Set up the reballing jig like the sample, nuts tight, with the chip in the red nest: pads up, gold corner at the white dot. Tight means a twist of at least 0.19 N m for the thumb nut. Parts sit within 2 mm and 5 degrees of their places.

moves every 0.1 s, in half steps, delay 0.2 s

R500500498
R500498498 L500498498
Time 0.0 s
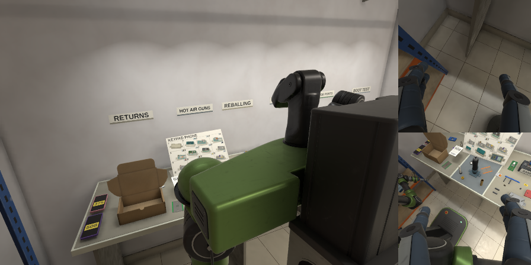C516 R591567421442574534553503585126t500425646i512574647m488574647e665598450 L391713374462580547577500563126t500575645i512426647m488426647e484674340

R500492498e500494500 L500492498e500494500
R500484498e500486500 L500486498e500486500
R500476498e500476500 L500476498e500476500
R500468498e500470500 L500470500e500468500
R500460498e500462500 L500460500e500460500
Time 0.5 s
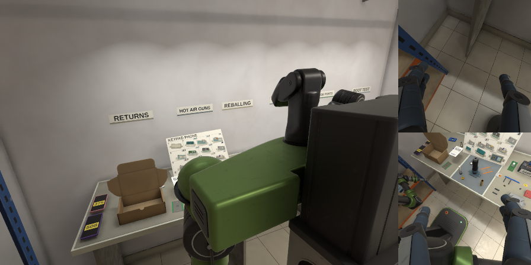C516 R591565421441574534553503585126t500425646i512574647m488574647e665597450 L391711374462580547577500563126t500575645i512426647m488426647e484673340

R502452496e500454500 L500452500e500452500
R502444496e500444500 L500444498e500448500
R502438496e502436502 L500438498e500446500
R500436498e500436502 L500436498e500446500
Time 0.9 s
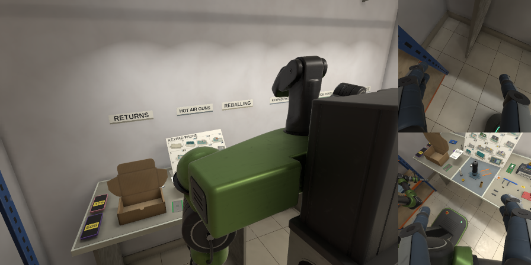C516 R591558421441574534553504585126t500425646i512574647m488574647e665589450 L391704374462580547577500563126t500575645i512426647m488426647e484666340

R500438498e500438502 L500438498e500446500
R500442498e498444502 L502442498e500446500
R500446498e500446500 L502446498e500446500
R500446498e500448500 L502446500e500446500
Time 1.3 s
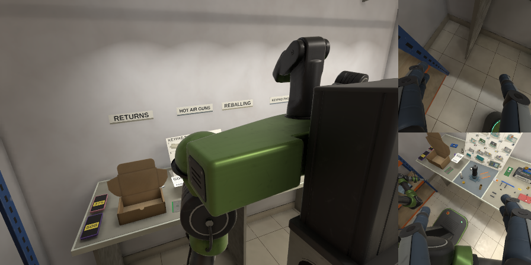C516 R591547421441574534553504585126t500425646i512574647m488574647e665579451 L391694374462580547577500563126t500575645i512426647m488426647e484657340

R500446498e500446500 L500446500e500446500
R500444498e500444500 L500444500e500446500
R500446498e500446500 L500446498e500446500
R500444496e500444500 L500444498e500446500
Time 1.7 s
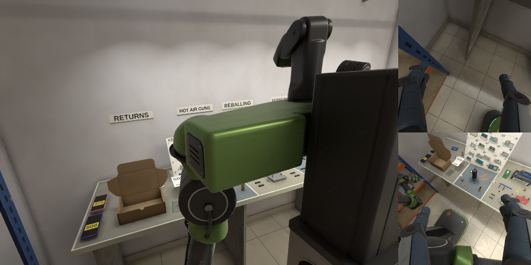C516 R591539421441574534553503585126t500425646i512574647m488574647e665570451 L391685374462580547577500563126t500575645i512426647m488426647e484648340

R500446496e500446500 L500446498e500446500
R500446496e500448500 L500446498e500446500
R502448498e500450500 L500448498e500446500
R502444498e500446500 L500446498e500446500
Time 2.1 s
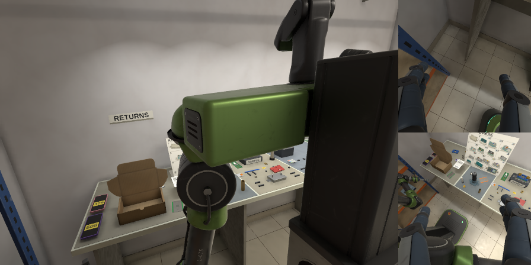C516 R591530421441574534553503585126t500425646i512574647m488574647e665561451 L391676374462580547577500563126t500575645i512426647m488426647e484639340

R500444498e500446500 L500446498e500446500
R500444498e498446500 L500444500e500446500
R500446498e498448500 L500446500e500446500
R500448498e498448500 L500446500e500446500
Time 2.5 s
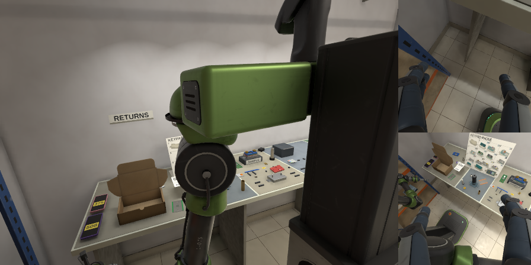C516 R591520421441574534553504585126t500425646i512574647m488574647e665552451 L391666374462580547577500563126t500575645i512426647m488426647e484630340

R500448496e500448500 L500448498e500446500
R500448496e500448500 L500448498e500446500
R500444496e500444500 L500444498e500446500
R502444498e500446500 L500444498e500446500
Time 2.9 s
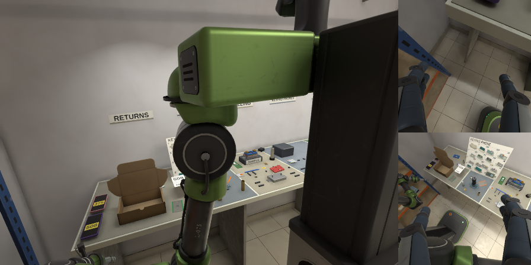C516 R591512421442574534553503585126t500425646i512574647m488574647e665543451 L391658374462580547577500563126t500575645i512426647m488426647e484621340

R502444498e500446500 L500446498e500446500
R500444498e500446500 L500444498e500446500
R500446496e498446500 L500446498e500446500
R500444496e498444502 L500444498e500446500
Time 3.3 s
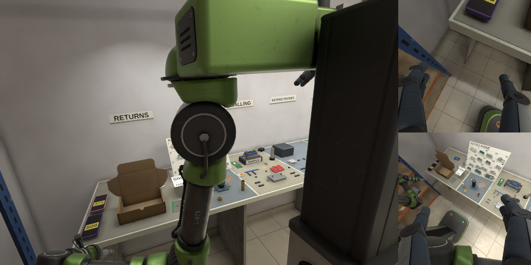C516 R591503421441574534553503585126t500425646i512574647m488574647e665534451 L391649374462580547577500563126t500575645i512426647m488426647e484612340

R500448496e498448500 L502448498e500446500
R500446498e498448500 L502446498e500446500
R500446498e498448500 L502446498e500446500
R502446498e500448500 L500446498e500446500
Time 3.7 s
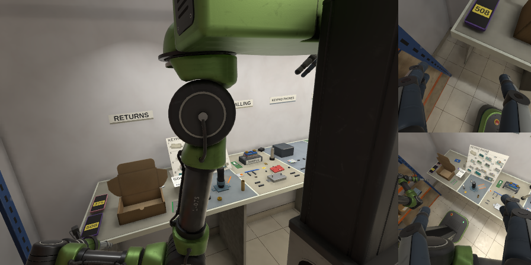C516 R591494421442574534553503585126t500425646i512574647m488574647e665526451 L391641374462580547577500563126t500575645i512426647m488426647e484603340

R502444498e500446500 L500446498e500446500
R500444496e500444500 L500444498e500446500
R500444496e500444500 L500444498e500446500
R500446496e498448500 L500446498e500446500
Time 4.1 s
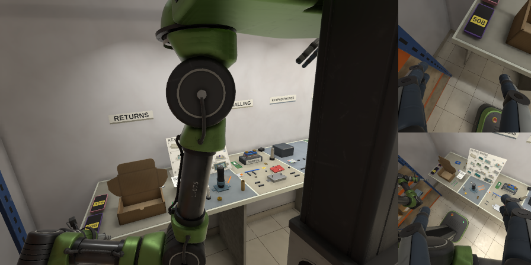C516 R591485421441574534553503585126t500425646i512574647m488574647e665517451 L391632374462580547577500563126t500575645i512426647m488426647e484595340

R500446498e498448500 L500446498e500446500
R500446498e498448500 L500446498e500446500
R500446498e498448500 L500448498e500446500
R500450496e500452500 L500452498e500446500
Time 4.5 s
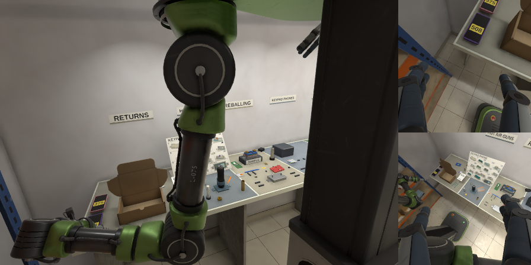C516 R591476421441574534553503585126t500425646i512574647m488574647e665508451 L391623374462580547577500563126t500575645i512426647m488426647e484586340

R502456496e498460498 L500458498e500446500
R502464496e498468498 L500464498e500454500
R502474496 L502474498e500466500
R500482496 L502482500e500480500
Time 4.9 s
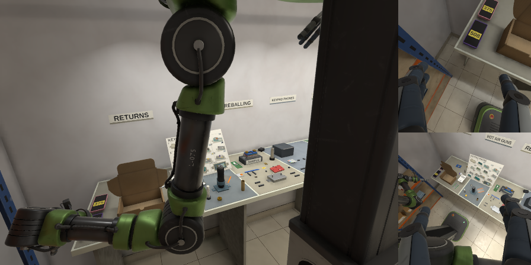C516 R591469421441574534553503585126t500425646i512574647m488574647e665501450 L391615374462580547577500563126t500575645i512426647m488426647e484577340

R500490498
hold
hold
hold
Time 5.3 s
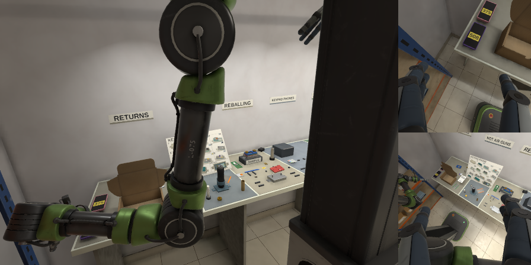C516 R591467421442574534553503585126t500425646i512574647m488574647e665499450 L391613374462580547577500563126t500575645i512426647m488426647e484574340

L500498496
hold
hold
R500492496 L500494498
R500480496e500480500 L500480498e500482500
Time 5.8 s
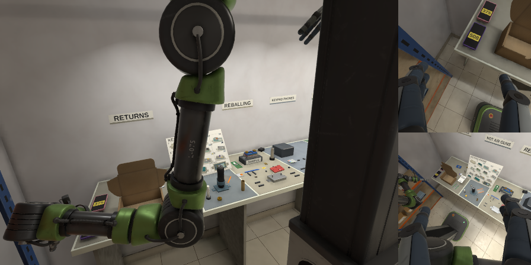C516 R591467421441574534553503585126t500425646i512574647m488574647e665499450 L391613374462580547577500563126t500575645i512426647m488426647e484574340

R500462496e500462500 L500462498e500464500
R500444496e500444500 L500442498e500448500
R502434496e500434502 L500434498e498444500
R502434496e500434502 L500434498e498444500
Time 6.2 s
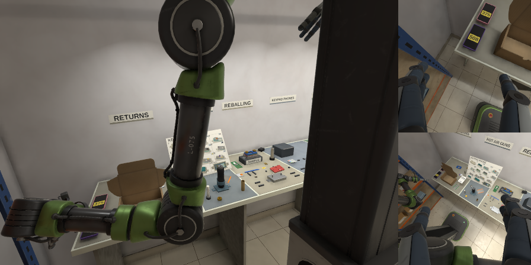C516 R591462421441574534553503585126t500425646i512574647m488574647e665493450 L391608374462580547577500563126t500575645i512426647m488426647e484570340

R502438498e500438502 L500438498e500444500
R500444498e498444502 L500444498e500444500
R500444498e498446502 L500446498e500444500
R500448496e498450500 L500448498e500444500
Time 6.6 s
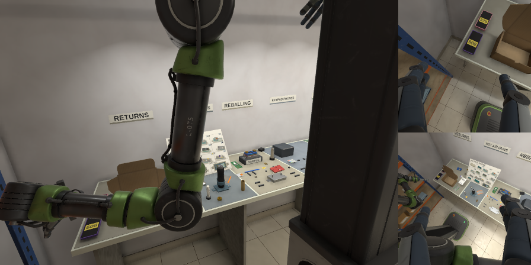C516 R591452421442574534553503585126t500425646i512574647m488574647e665483451 L391598374462580547577500563126t500575645i512426647m488426647e484561340

R500458496e498460498 L502458498e502446500
R500474496 L502474498
hold
hold
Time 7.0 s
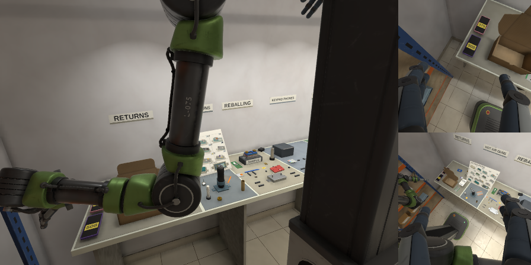C516 R591444421442574534553503585126t500425646i512574647m488574647e665476450 L391591374462580547577500563126t500575645i512426647m488426647e484552340

hold
hold
hold
R499498492496498502500
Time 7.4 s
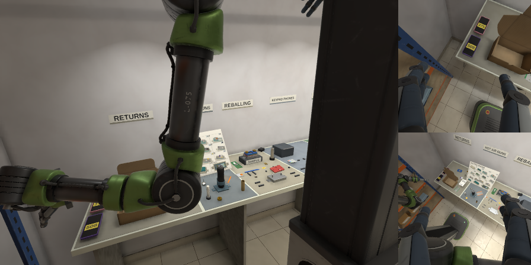C516 R591444421442574534553503585126t500425646i512574647m488574647e665476451 L391591374462580547577500563126t500575645i512426647m488426647e484552340

R497498490490496505500
R495498486485494508500
R492498485479492508500
R492496483471490509500
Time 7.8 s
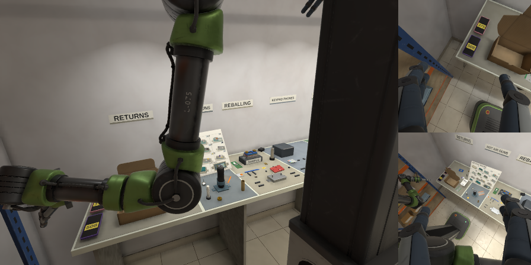C516 R590444420439574530552508585126t500425646i512574647m488574647e664478451 L391590374462580547577500563126t500575645i512426647m488426647e484552340

R490496479463488512500
R489494475457484512500
R491492471451480513500
R493486469445476511500
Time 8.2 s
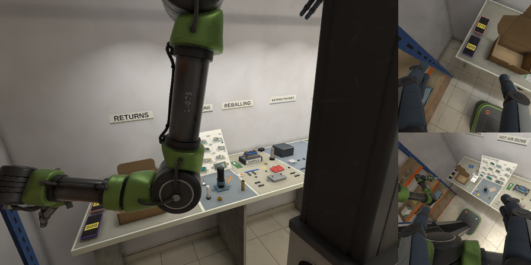C516 R589444417434574512545527585126t500425646i512574647m488574647e657484455 L391590374462580547577500563126t500575645i512426647m488426647e484552340

R497482466437472510500
R501478468431468509500
R505476469424462505500
R510470475420456502500
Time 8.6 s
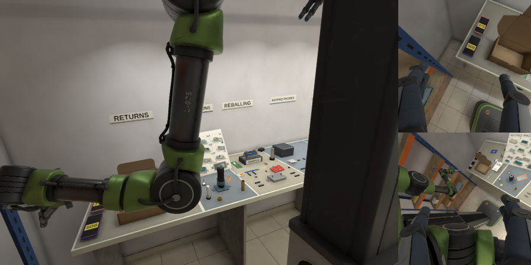C516 R588441411430567477530558576126t500425646i512574647m488574647e644496458 L391590374462580547577500563126t500575645i512426647m488426647e484552340

R516466482415450496500
R522460494411444493500
R527458507406438489500
R529456525404430483500
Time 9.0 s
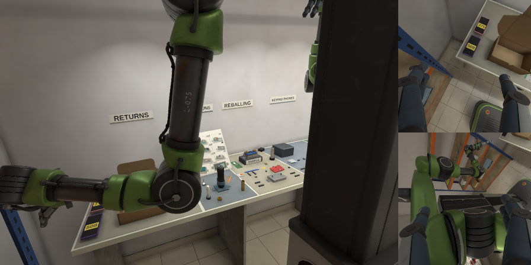C516 R590435407443545432514588546126t500425646i512574647m488574647e626511457 L391590374462580547577500563126t500575645i512426647m488426647e484552340

R529458545404422479500
R523464570403414475500
R513472595403406473500
R498486621401400472500
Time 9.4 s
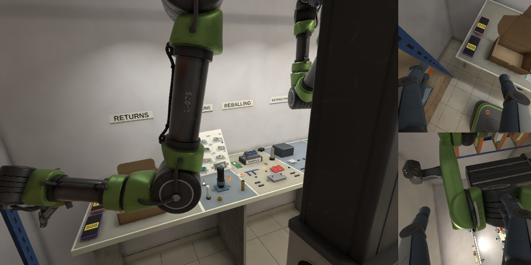C516 R596427413482501402515599499126t500425646i512574647m488574647e607528447 L391590374462580546577500563126t500575645i512426647m488426647e485552340

R478504641401392472500
R453530657401388470500
R424558666403382471500
R392590667401380472500
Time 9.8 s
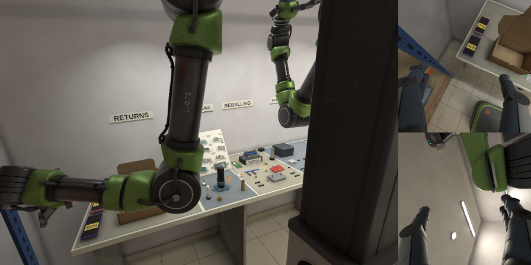C516 R594425436533447422543582462126t500425646i512574647m488574647e593542426 L391591374462580546577500563126t500575645i512426647m488426647e485552340

R359628661401378472500
R331666641399378472500
R308706611397380472500
R293746577391386471500
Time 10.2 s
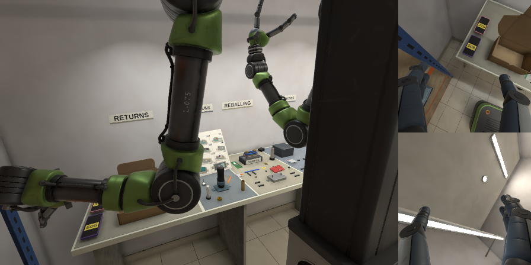C516 R574443465552415496580550468126t500425646i512574647m488574647e592551400 L391591374462580547577499563126t500575645i512426647m488426647e485552340

R294780546383404459500
R329774537392440444500
R382732546414480426500
R436678563439508416500 L502498500
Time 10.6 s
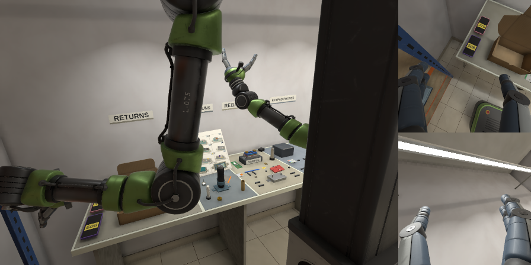C516 R539486478516430570598520498126t500425646i512574647m488574647e605553379 L391591374462580547577499563126t500575645i512426647m488426647e484552340

R469644573457518410500
R489630571465520409500
R498628562465514411500
R507630554465510415500
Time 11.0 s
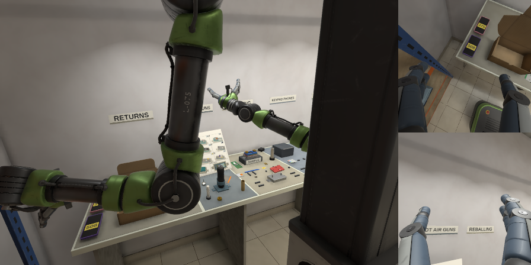C516 R530514489492453588595470492126t500425646i512574647m488574647e608553376 L391591374462580547577499563126t500575645i512426647m488426647e484552340

R514630543464504419500
R521630532464498423500
R524628522463494427500
R529624511461490431500
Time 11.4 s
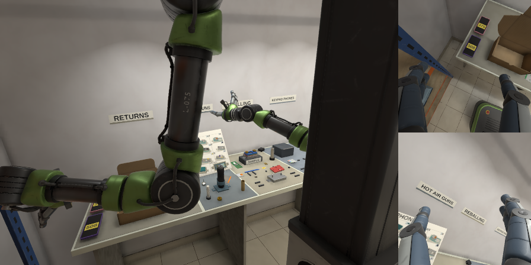C516 R530536497479478595571429499126t500425646i512574647m488574647e606553377 L391591374462580547577499563126t500575645i512426647m488426647e484552340

R530618501462488437500
R535610492460486442500
R537602484461484448500
R538594476461484454500
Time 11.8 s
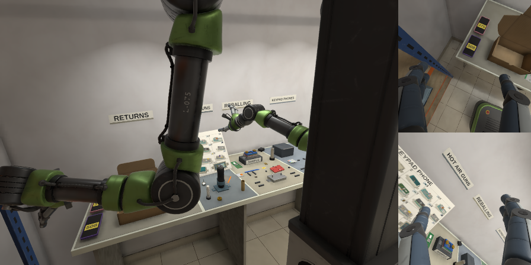C516 R535557499470508595539410520126t500425646i512574647m488574647e605553378 L391591374462580547577499563126t500575645i512426647m488426647e484552340

R537586470464482459500
R537578466466482463500
R535568464467482467500
R533558465469484471500
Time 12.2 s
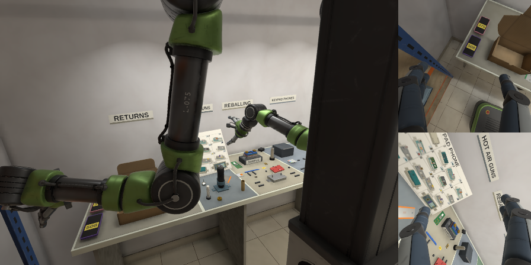C516 R540573494466535587513410541126t500425646i512574647m488574647e604553379 L391591374462580547577499563126t500575645i512426647m488426647e484552340

R531550465472484477500
R529542467474486480500
R525534469476488484500
R521526472481490486500
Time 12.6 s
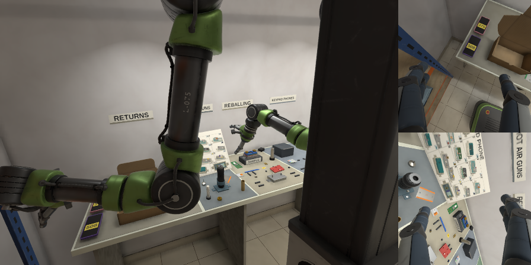C516 R545582488465554577496417556126t500425646i512574647m488574647e603553380 L391591374462580547577499563126t500575645i512426647m488426647e484552340

R518520476485492489500
R514516481487492491500
R511510487
hold
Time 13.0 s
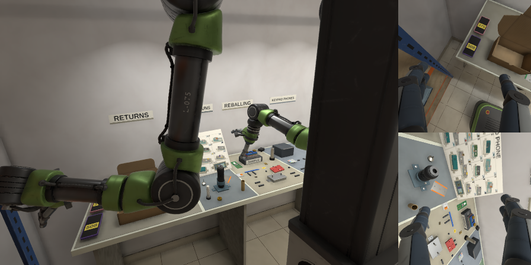C516 R548586484465564569487424564126t500425646i512574647m488574647e603553380 L391591374462580547577499563126t500575645i512426647m488426647e484552340

R504502496
hold
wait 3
R504498498
hold
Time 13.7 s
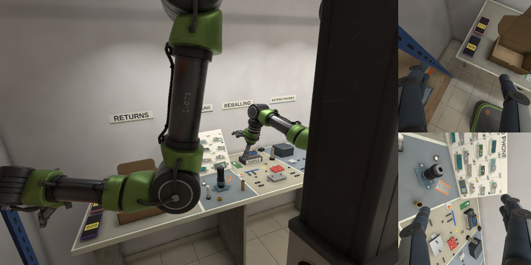C516 R549587483465565567486425565126t500425646i512574647m488574647e603553381 L391591374462580547577499563126t500575645i512426647m488426647e484552340

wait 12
B502496499
B505488497
R506500499498500500500 B510478495
B514469493
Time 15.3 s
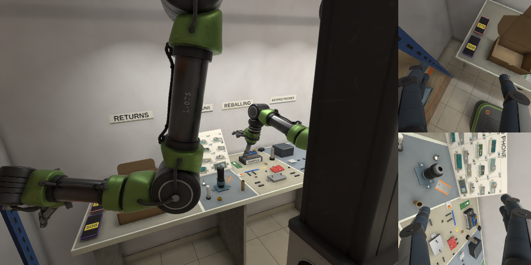C516 R550587484465565568486425565126t500425646i512574647m488574647e604553382 L392591375463580547578499563126t500575645i512426647m488426647e486552342

B517461491
B520454490
B523448489
B525443487
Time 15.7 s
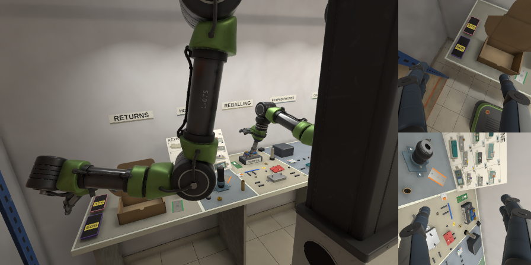C516 R566587496467566568487426566126t500425646i512574647m488574647e617553393 L405591392464580548579499561126t500575645i512426647m488426647e498552355

B526439486
B527436485
B528434485
R504500500 B529434485
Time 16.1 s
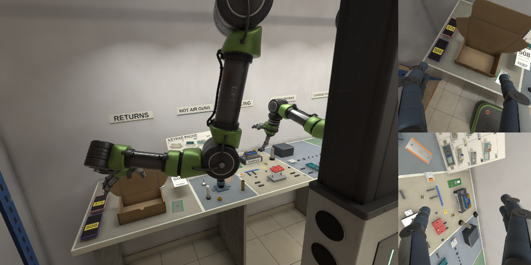C516 R591587516470566569490426566126t500425646i512574647m488574647e638553410 L426591417466580549581499558126t500575645i512426647m488426647e517552377

B528435485
B527438486
B525441487
B524446488
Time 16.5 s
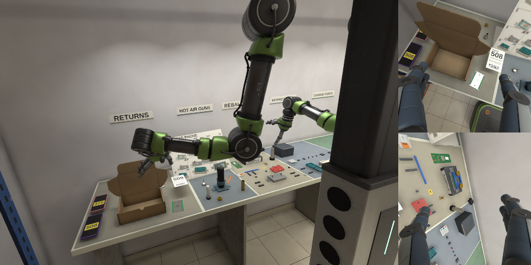C516 R620588536473566570493426567126t500425646i512574647m488574647e661553428 L450590444468580550584500554126t500575645i512426647m488426647e539552400

B521452489
B518459490
B515467492
B511475494
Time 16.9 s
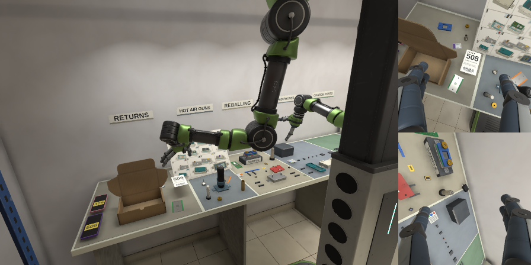C516 R642588550475566571495426567126t500425646i512574647m488574647e680553440 L470590464469580551586500552126t500575645i512426647m488426647e557552417

B507484497
hold
hold
hold
